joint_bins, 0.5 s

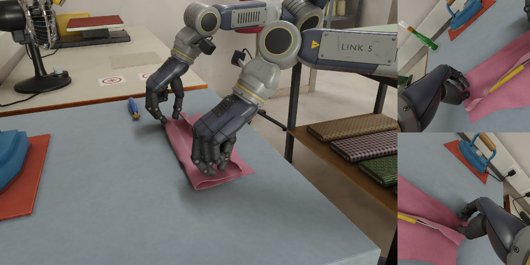R joints 54 31 -67 77 23 -58 10, 548 -262 30, -7 -1 -100, 100 3 -7, 15, tips 15 32 125, 24 62 126, 6 62 125, -10 40 66, -21 38 58. L joints -21 22 -20 72 -19 -66 47, 512 -24 21, -1 0 -100, -100 -4 1, 6, tips 15 -36 124, 24 -57 125, 6 -57 125, -10 -40 66, -21 -39 59. Torso joints 724. Camera 675 456 346, -24 -86 -45, -96 29 -4

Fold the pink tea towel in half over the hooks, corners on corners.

132 123 126 128 125 129 125 40 128 128 128 128 128 128 128 128 128 128 128 128 128 129 129 128 128 128 128 128 128 128 16 128 128 128 128 128 128 128 128 128 128 128 128 128 128 128 128
